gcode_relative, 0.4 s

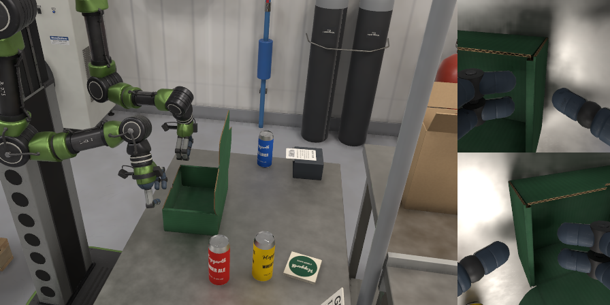R 404 -157 153, 18 35 -92, -12 94 33, 36, tips 0 -28 129, 12 26 131, -12 26 131. L 404 119 116, 3 -23 -97, 0 97 -23, 28, tips 0 23 130, 12 -22 131, -12 -22 131. Base. Camera 797 -1140 943, -16 84 -52, 98 19 1

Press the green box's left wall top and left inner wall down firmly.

T1 G91 G1 X0.7 Y-0.6 Z-0.4
T2 G91 G1 X10.1 Y-5.7 Z-63.1 A10.3 B16.5 C1.2 S17.3
T2 M100 (thumb) 0.0 -7.3 -3.0
T2 M100 (index) 0.0 4.3 -1.8
T2 M100 (middle) 0.0 4.7 -1.8
